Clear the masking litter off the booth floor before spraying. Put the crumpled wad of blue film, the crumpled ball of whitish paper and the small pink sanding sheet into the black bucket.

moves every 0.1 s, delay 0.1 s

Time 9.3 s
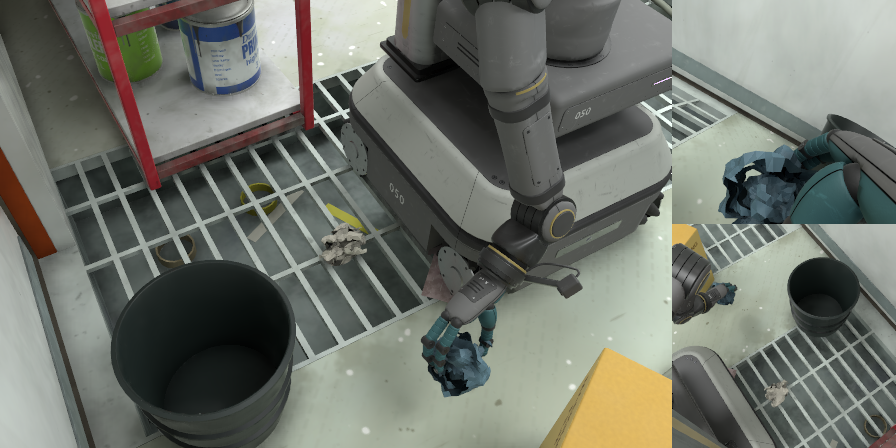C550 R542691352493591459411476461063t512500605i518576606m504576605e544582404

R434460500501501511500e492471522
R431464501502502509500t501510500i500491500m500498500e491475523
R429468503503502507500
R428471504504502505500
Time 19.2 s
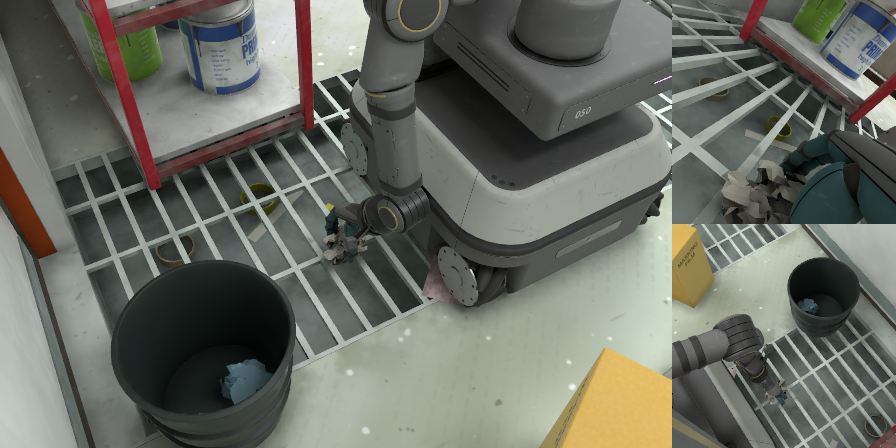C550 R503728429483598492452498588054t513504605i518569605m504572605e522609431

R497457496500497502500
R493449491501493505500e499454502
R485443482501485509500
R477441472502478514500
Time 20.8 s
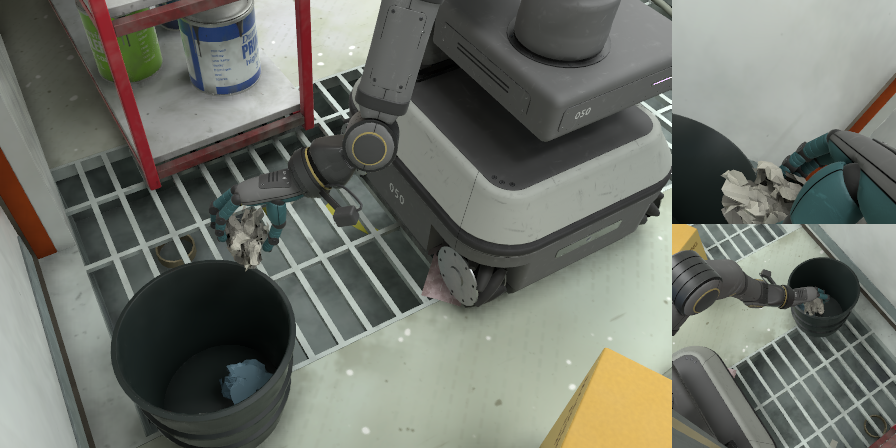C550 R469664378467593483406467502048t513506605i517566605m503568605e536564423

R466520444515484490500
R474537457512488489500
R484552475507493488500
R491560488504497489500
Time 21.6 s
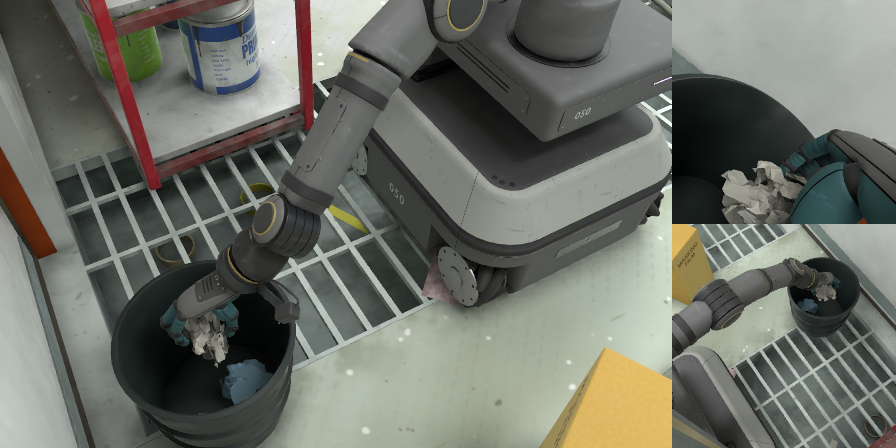C550 R457690358491600498403491477048t513507604i517566605m503568605e530599415

R500528502t500503500i500498500m500499500
Rt500499500i500501500m500501500
Rt500499500i500502500m500502500
Rt500499500i500502500m500502500
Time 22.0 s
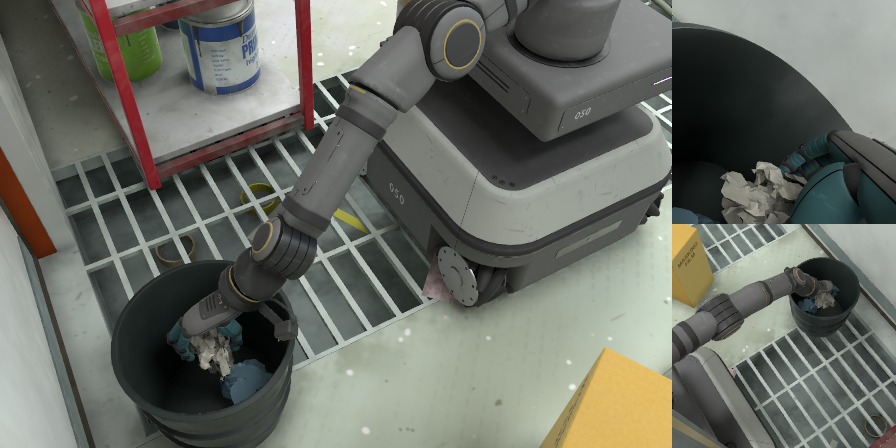C550 R457699359493600498403493478050t513505604i518567605m503569605e531612415

Rt500497500i500505500m500505500
Rt500491500i500512500m500510500
Rt500487499i500517500m500514500
Rt500487498m500514500
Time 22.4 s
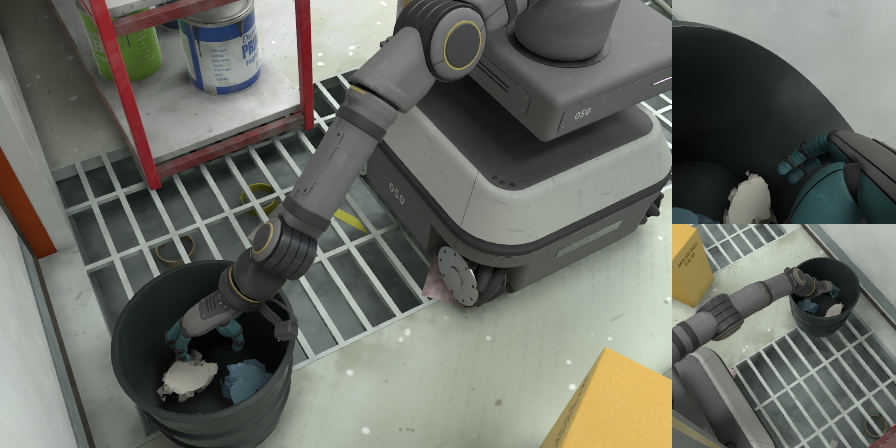C550 R457699359493600498403493478065t513499604i518576606m503577605e531612415

Rt500493499i500509499
hold
hold
Rm500501500
hold
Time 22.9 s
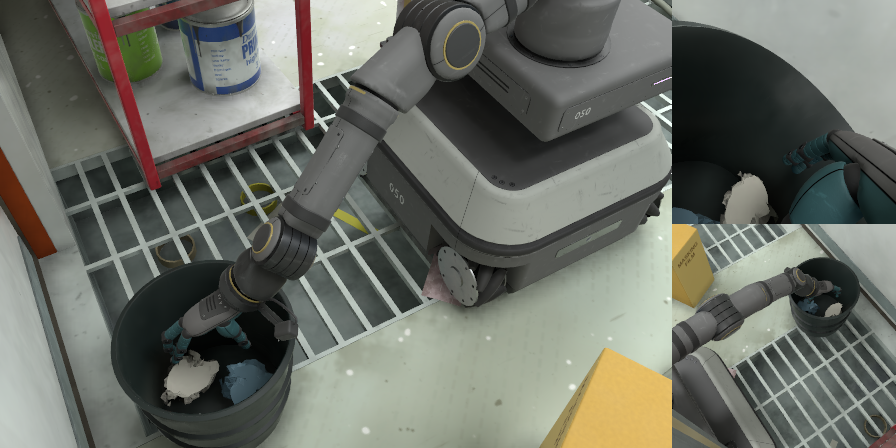C550 R457699359493600498403493478081t513490603i518587605m503588605e531612415

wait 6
Rt504503501i500504499
Rt527519502i501510496m500507499
Rt547544492i503523487m500518495
Rt544566475i504527481m500530488
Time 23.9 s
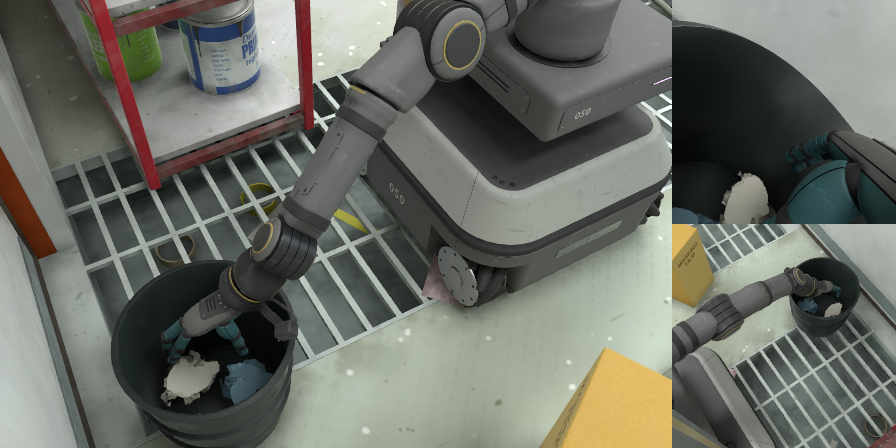C550 R457699359493600498403493478081t521494605i518591604m503591605e531612415

Rt515574461i504522481m501527486
Rt487558466m501518489
Rt480532481i501506493m500510491
Rt488511494
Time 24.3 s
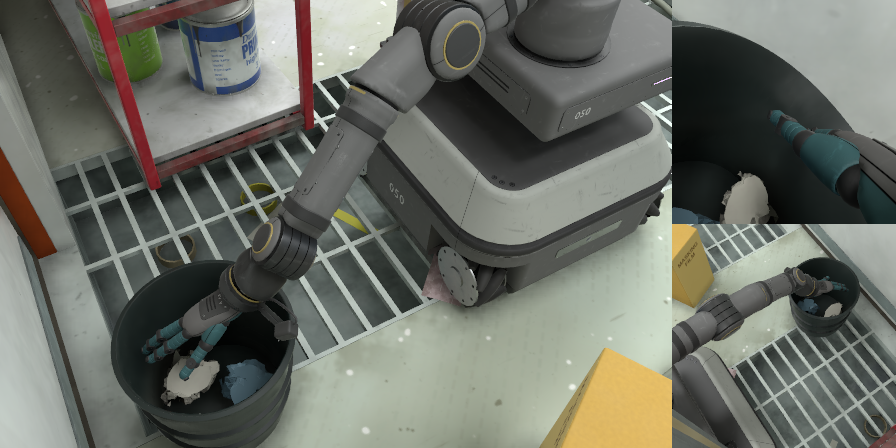C550 R457699359493600498403493478029t557580567i522617585m504626590e531612415

Rt494504498m500502497
R501493500
R503481500500500502500t497501500
R505464500500500503500
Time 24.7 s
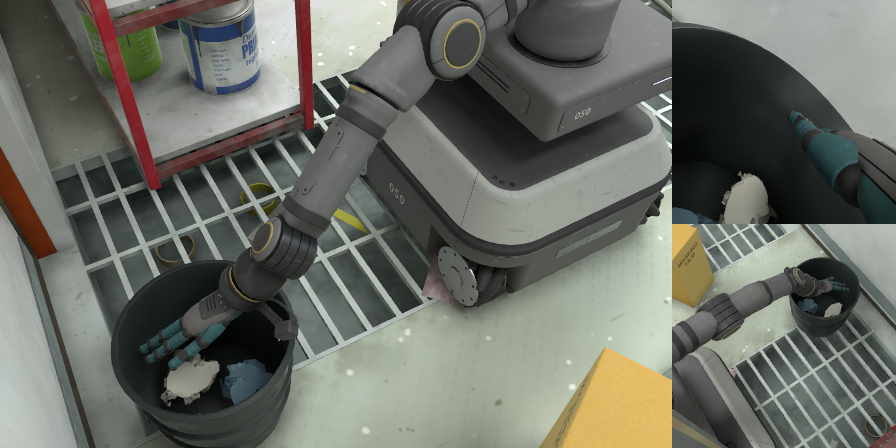C550 R457698359493600498403493478023t548587563i522618585m504626589e531612415

R507448501499499504500t500501499
R512437503497502505500t500501499
R521432505493506507500
R533441506488513508500
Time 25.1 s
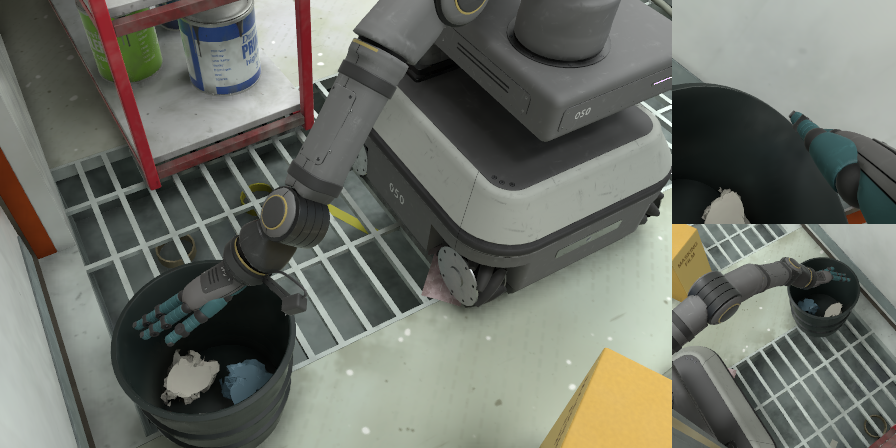C550 R459682359488599496403487479022t547587562i522618585m504626589e530593415

R543459507482519509500e526444496
R550480507478525508500
R554497506477528506500
R555510507477531502500
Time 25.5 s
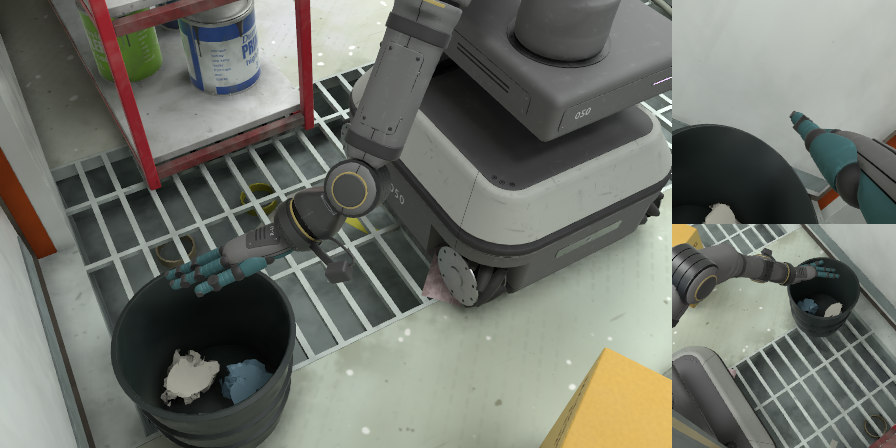C550 R473669361476595480403476504022t547588562i522618585m504626589e538572413

R554520508479532498500
R553528510481533494500
R552534511484534491500
R551538512486534487500e498520491
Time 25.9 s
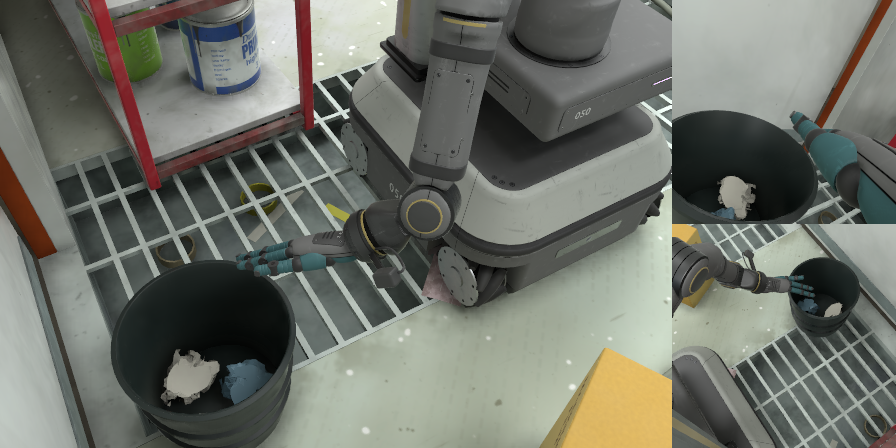C550 R490675364468589467411484544022t547588562i522618585m504626589e542571410

R549540513489534485500e494523494
R548542514493534483500
R547543515496534481500
R545544516499534479500
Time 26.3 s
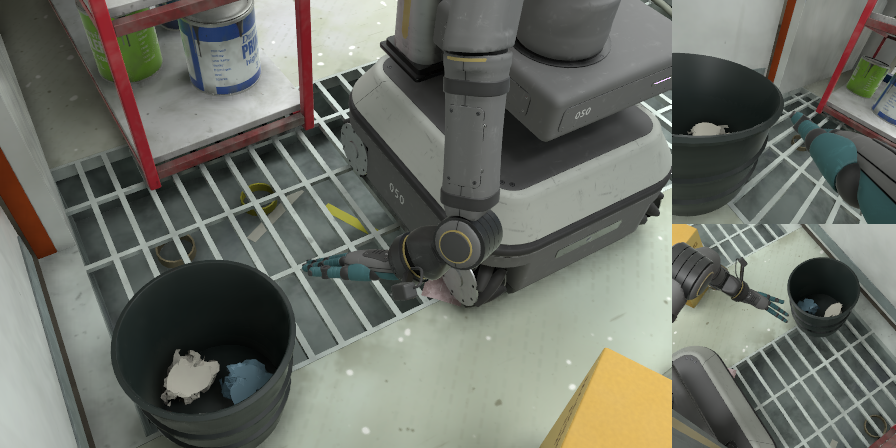C550 R506688368471590469434505575022t547588562i522618585m504626589e541579407

R543545517502533478500
R541546517505531478500
R540546518508530478500
R535542517508527480500
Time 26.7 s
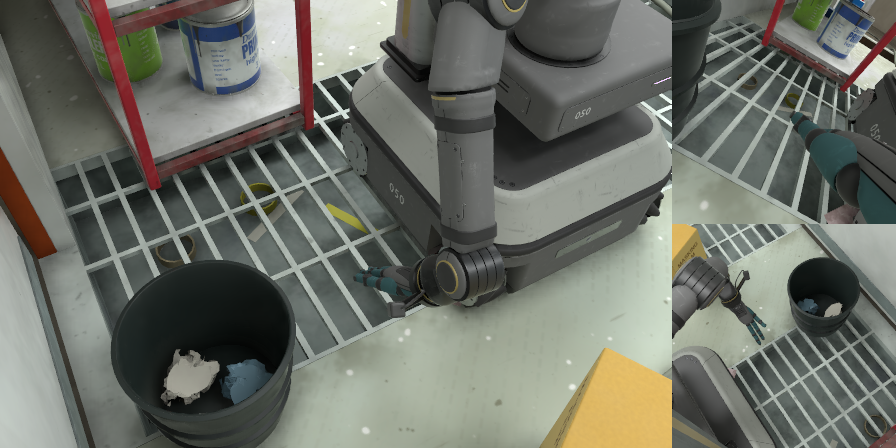C550 R521704374484597480470514594022t547588562i522618585m504626589e538591406

R529536515508523483500
R521525510505516488500
R511514506503508493500
R504505502501503497500
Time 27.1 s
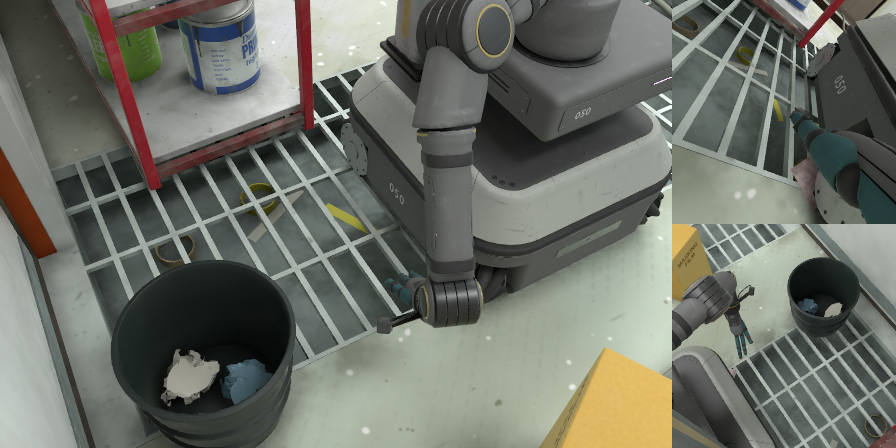C550 R531715380498600491497509600022t547588562i522618585m504626589e537605407

hold
hold
hold
R506511504
R512522507
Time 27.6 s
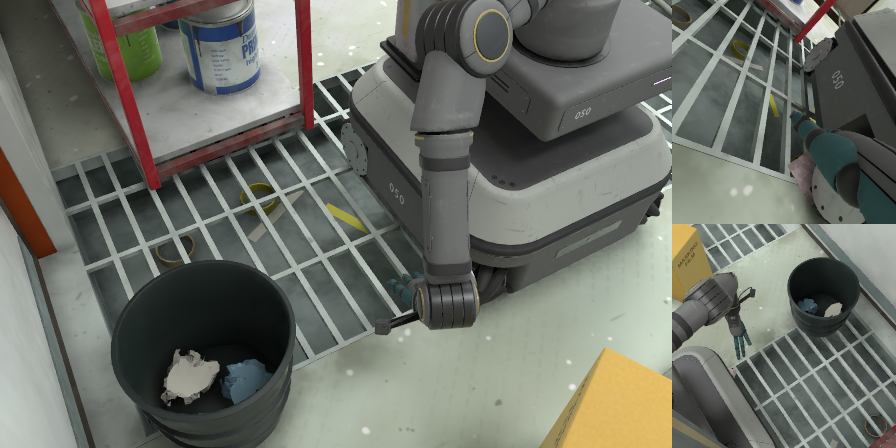C550 R532716380500600491499509600022t547588562i522618585m504626589e537607408

R518533511
R519536512
R519533512
R517528510
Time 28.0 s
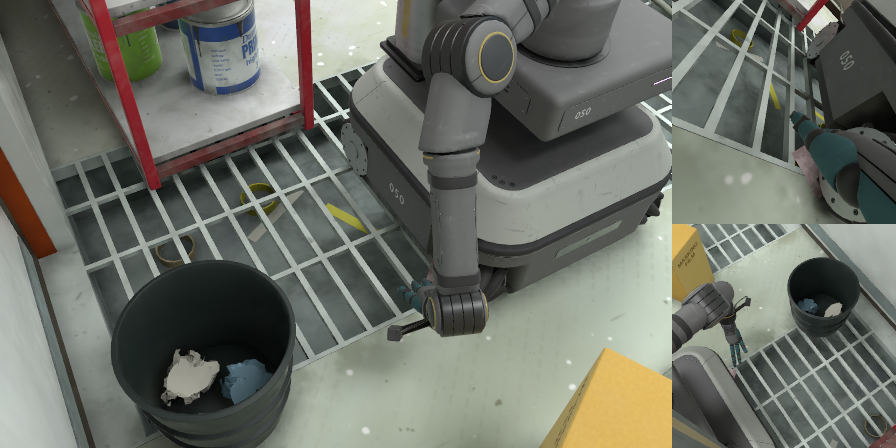C550 R537727383500600492499508600022t547588562i522618585m504626589e539613407

R512522506
R507518503
R502512501
hold
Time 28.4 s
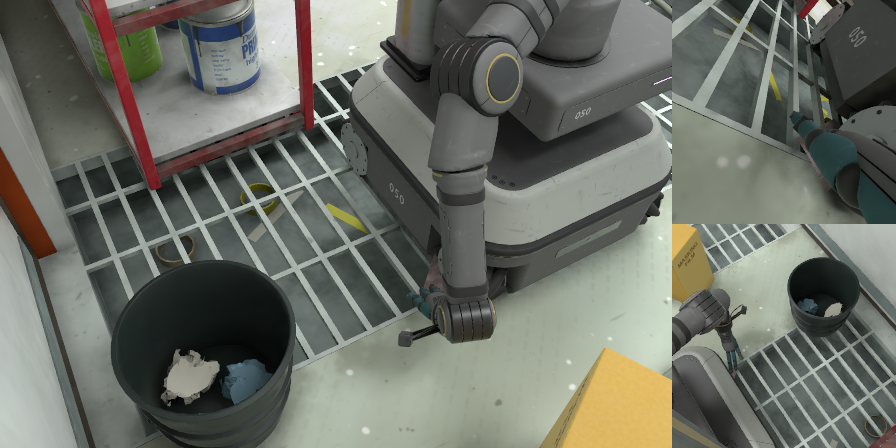C550 R541734385500600491499509600022t547588562i522618585m504626589e543620407

hold
Rm500503497
Rm500503496
Rm500503495
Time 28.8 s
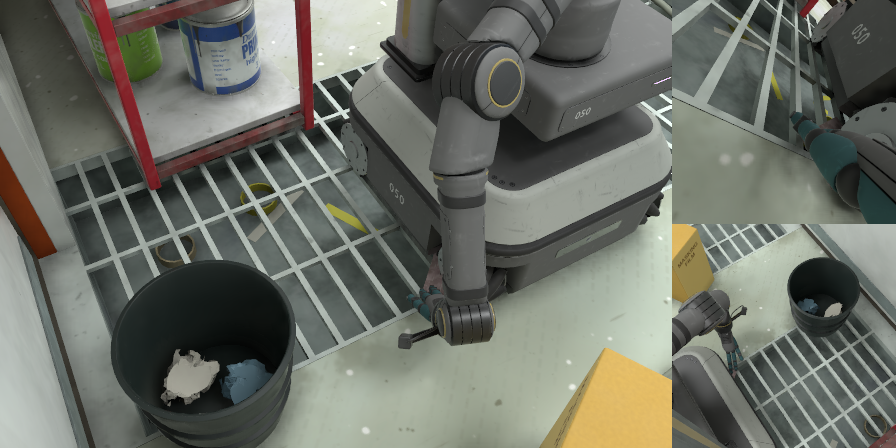C550 R541735385500600492499508600023t547588562i522618585m504628587e543622407

R500501500m500501498
R500502500m500499500
R500504500
R500504500
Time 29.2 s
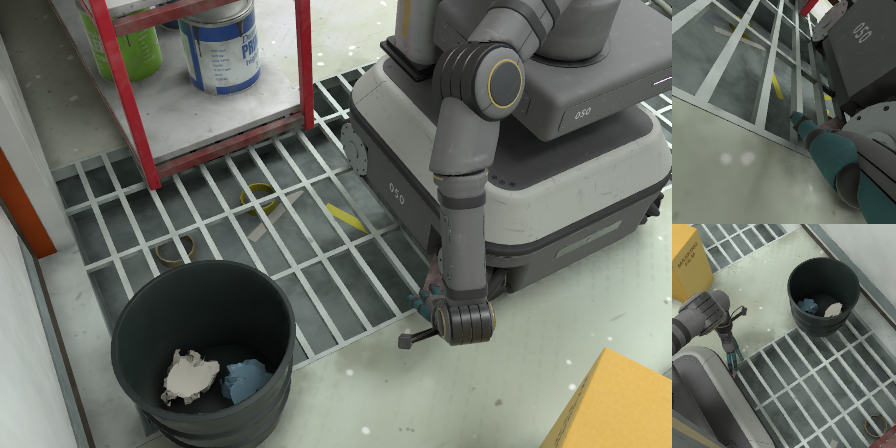C550 R541736385500600491499509600023t547588562i522618585m504629585e543622407

R497503498500499500500m500499502
R490502493500496500500i500503497
R485502489499492500500i501503496
R482501485499489500500m501497504
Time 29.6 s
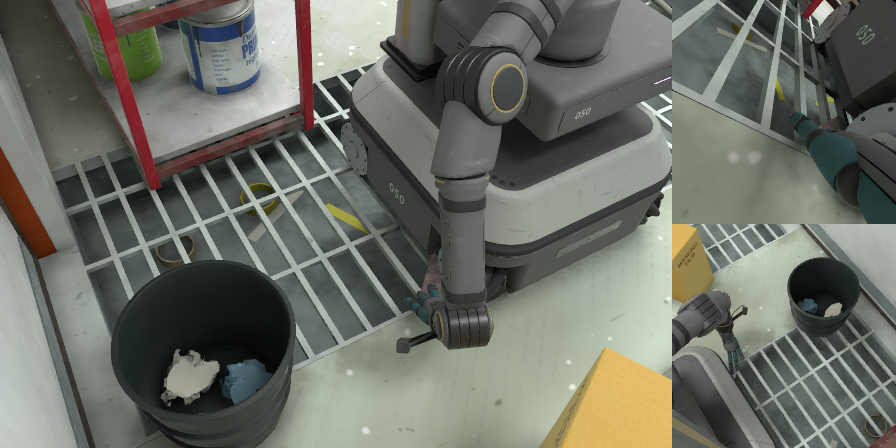C550 R540736385500600492498508600024t547588562i522619584m502631583e545624407

R484501484499485500500i500500499m502497505
R486501484499481500500
R488501484499478500500i500500499
R489501485499476500500i501502497m503495506
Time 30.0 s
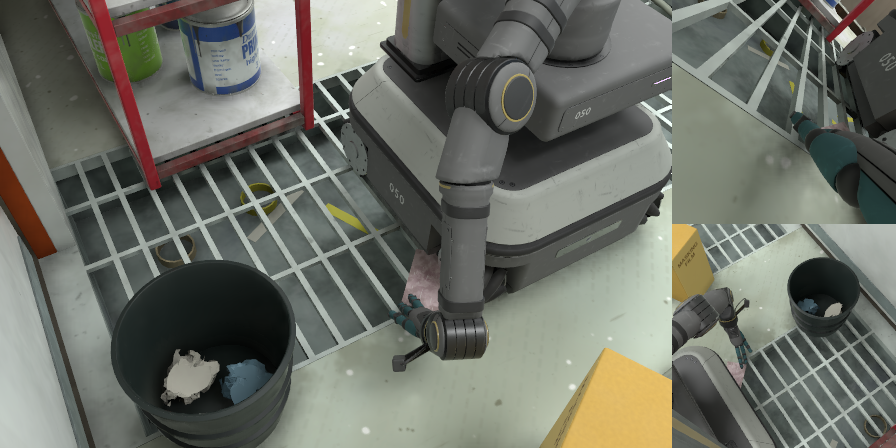C550 R534736379502600492480508598024t547588562i522618585m502631583e548626406

R489501485499475500500
R488501486499475500500
R487501487499475500500i501503496m504495506
R487501488499476500500
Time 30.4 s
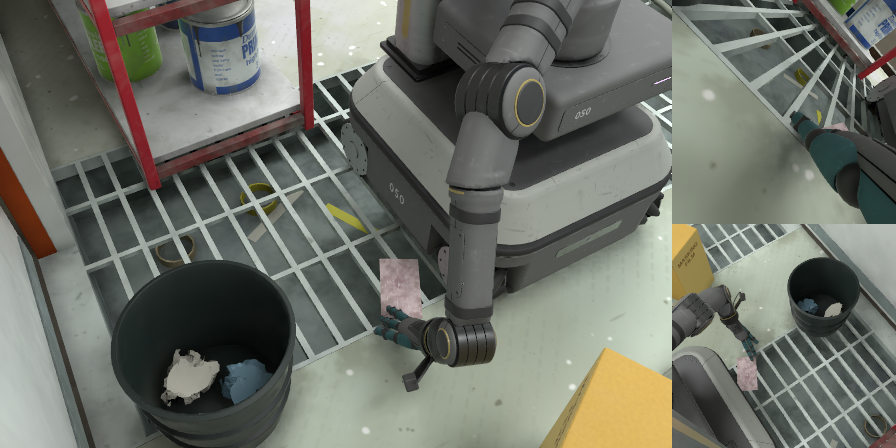C550 R531736375504600494457507590024t546588562i522618585m502631584e551627405

R487501489498476500500
R487501491498476500500m504494506
R486501492498475499500i500502497m504494506
R485501493499475499500i500503497m504495505
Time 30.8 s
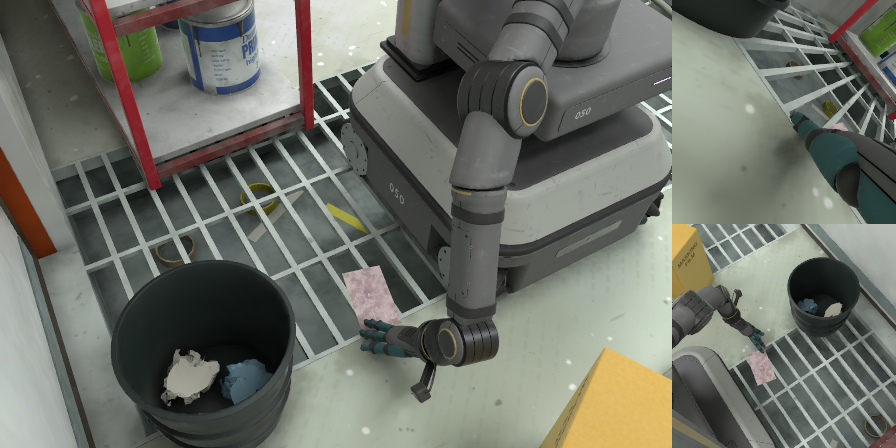C550 R527736372505600495434507575024t546588562i523619584m503630585e551626404

R484501494499476499500m505496504
R485501495499477499500i500503496
R487493497499479499500i500501498
R492482501499481499500i500499500
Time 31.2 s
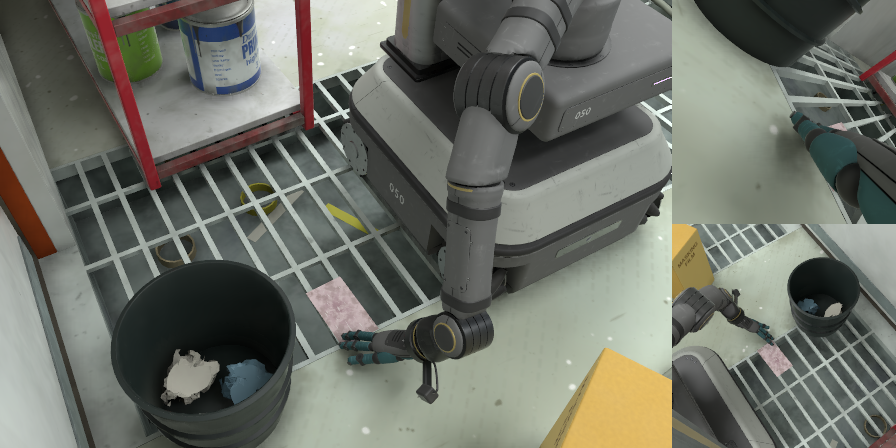C550 R522736370506600497415507552025t546588562i523621580m504629586e549623403

R494472509499483500500i500499501
R491469519499482501500m498501499
R487471529500480502500m497503497
R483473535501479502500m497503497e488457503
